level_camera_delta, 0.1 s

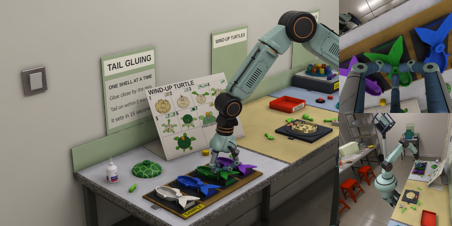R 159 773 1506, -10 99 3, -98 -11 15, 15, tips 0 -16 132, 14 8 133, -13 7 132. Base. Camera 823, -1 34 94, 100 3 0

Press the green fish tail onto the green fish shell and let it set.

R500504500500500500486t500505497i493495495m508497495 B500500500
